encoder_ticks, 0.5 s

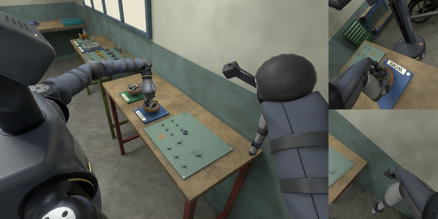R joints 100 60 -62 111 -101 98 -133, 505 -275 356, 0 0 -100, 100 0 0, 96, tips 15 -12 123, 21 106 124, 4 106 125, -13 107 122, -28 104 102. L joints 81 50 -91 46 124 -99 -120, 540 415 63, 0 0 -100, 43 90 0, 5, tips 18 -32 107, 18 -58 109, 6 -45 62, -10 -43 56, -22 -42 51. Torso joints 703. Base. Camera 131 -389 672, 45 67 -60, 83 -56 0
3183,2730,1339,3311,899,3165,533,96,15,-12,123,21,106,124,4,106,125,-13,107,122,-28,104,102,2971,2616,1011,2576,3454,923,688,5,18,-32,107,18,-58,109,6,-45,62,-10,-43,56,-22,-42,51,703,0,0,2048

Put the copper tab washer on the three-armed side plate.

3182,2731,1339,3312,899,3164,533,96,15,-12,123,21,106,124,4,106,125,-13,107,122,-28,104,102,2991,2635,1022,2620,3453,918,733,22,16,-19,107,16,-75,108,6,-44,72,-10,-41,62,-21,-40,58,703,0,0,2048
